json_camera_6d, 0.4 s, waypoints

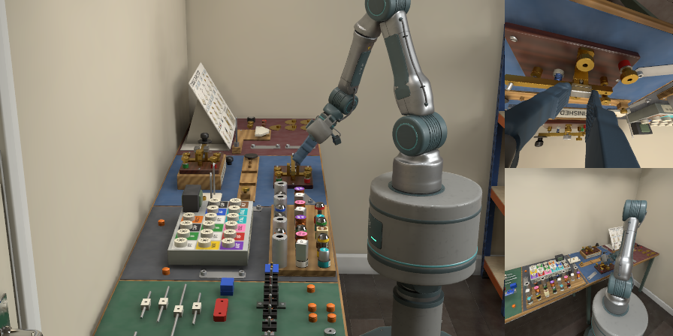R 153 -30 2544, -61 79 10, -2 11 -99, 29. Base. Camera 1626, -1 -95 -32
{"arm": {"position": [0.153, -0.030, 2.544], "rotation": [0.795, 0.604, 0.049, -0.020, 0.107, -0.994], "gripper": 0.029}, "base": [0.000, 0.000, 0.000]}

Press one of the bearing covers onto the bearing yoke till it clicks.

{"arm": {"position": [0.149, -0.025, 2.545], "rotation": [0.859, 0.511, 0.043, -0.044, 0.156, -0.987], "gripper": 0.000}, "base": [0.000, 0.000, 0.000]}
